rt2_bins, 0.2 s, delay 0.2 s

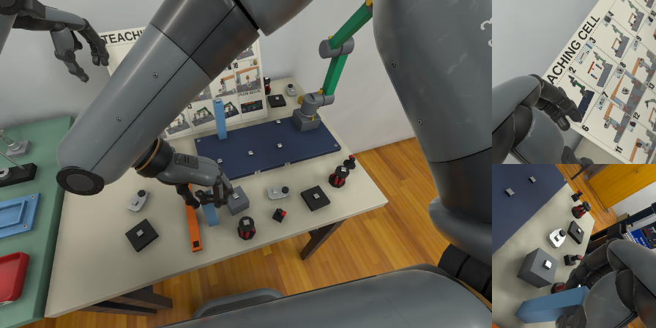R 341 23 109, -27 -1 -96, 5 -100 0, 28, tips 17 23 123, 26 69 124, 6 67 124, -13 41 66. L 633 225 253, 0 0 -100, -93 37 0, 45, tips 17 -16 123, 26 -78 124, 6 -77 125, -13 -40 66. Base. Head -11 54. Camera 122 -14 524, 57 -12 -81, -20 -98 0

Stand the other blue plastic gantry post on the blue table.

0 128 128 128 128 128 128 207 128 128 128 128 126 128 128 128 128 128 128 128 128 128 128 128 128 128 135 128 128 128 128 128 128 128 128 128 128 128 128 128 128 128 128 128
